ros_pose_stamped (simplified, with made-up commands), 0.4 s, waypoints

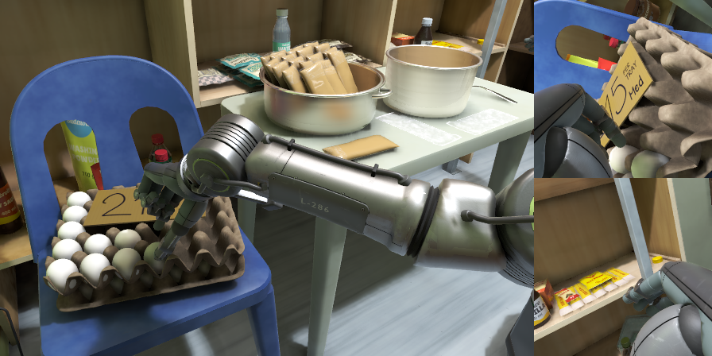R 598 -535 658, 75 33 -57, 52 -83 19, 114, tips 18 -13 147, 25 124 148, 5 125 149, -15 125 145, -33 123 122. L 724 768 556, 25 46 -85, -88 47 0, 34, tips 18 -20 148, 18 -91 150, 7 -52 88, -12 -48 78, -25 -47 70. Camera 257 972 965, 62 -58 -53, -68 -73 0
right_pose: {position: {x: 0.5975, y: -0.5354, z: 0.6584}, orientation: {x: -0.840, y: -0.285, z: -0.460, w: 0.043}}
right_gripper: {position: 0.1142}
right_thumb: {thumb_x: 0.0177, thumb_y: -0.0126, thumb_z: 0.1470}
right_index: {index_x: 0.0251, index_y: 0.1241, index_z: 0.1484}
right_middle: {middle_x: 0.0047, middle_y: 0.1246, middle_z: 0.1491}
right_ring: {ring_x: -0.0149, ring_y: 0.1251, ring_z: 0.1447}
right_little: {little_x: -0.0334, little_y: 0.1229, little_z: 0.1224}
left_pose: {position: {x: 0.7237, y: 0.7681, z: 0.5559}, orientation: {x: -0.495, y: 0.825, z: 0.139, w: 0.235}}
left_gripper: {position: 0.0340}
left_thumb: {thumb_x: 0.0176, thumb_y: -0.0196, thumb_z: 0.1479}
left_index: {index_x: 0.0180, index_y: -0.0910, index_z: 0.1495}
left_middle: {middle_x: 0.0074, middle_y: -0.0517, middle_z: 0.0879}
left_ring: {ring_x: -0.0116, ring_y: -0.0475, ring_z: 0.0779}
left_little: {little_x: -0.0254, little_y: -0.0466, little_z: 0.0704}

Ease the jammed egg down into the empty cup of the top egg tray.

right_pose: {position: {x: 0.5974, y: -0.5356, z: 0.6582}, orientation: {x: -0.840, y: -0.285, z: -0.460, w: 0.043}}
left_pose: {position: {x: 0.7127, y: 0.7473, z: 0.6163}, orientation: {x: -0.495, y: 0.825, z: 0.138, w: 0.234}}
left_gripper: {position: 0.0342}
left_thumb: {thumb_x: 0.0175, thumb_y: -0.0198, thumb_z: 0.1479}
left_index: {index_x: 0.0186, index_y: -0.0903, index_z: 0.1496}
left_middle: {middle_x: 0.0074, middle_y: -0.0515, middle_z: 0.0874}
left_ring: {ring_x: -0.0116, ring_y: -0.0475, ring_z: 0.0789}
left_little: {little_x: -0.0254, little_y: -0.0466, little_z: 0.0701}
